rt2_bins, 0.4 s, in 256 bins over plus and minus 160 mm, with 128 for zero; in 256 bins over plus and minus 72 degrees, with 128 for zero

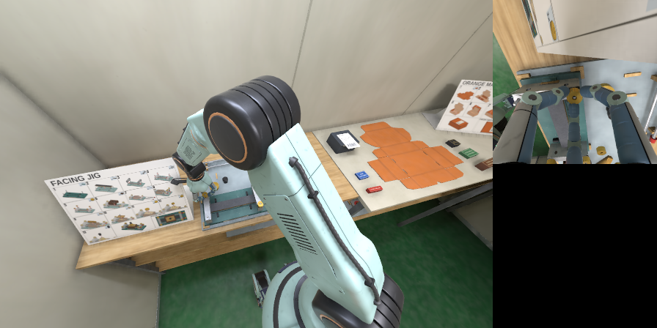R 412 288 88, 1 0 -100, 79 -61 0, 21, tips 0 -19 147, 16 8 146, -17 8 146. Base. Camera 43 192 734, 59 -15 -79, -24 -97 0

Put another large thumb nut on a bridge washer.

0 128 128 128 128 128 187 206 128 126 128 129 129 128 126 129 128 128 128 128
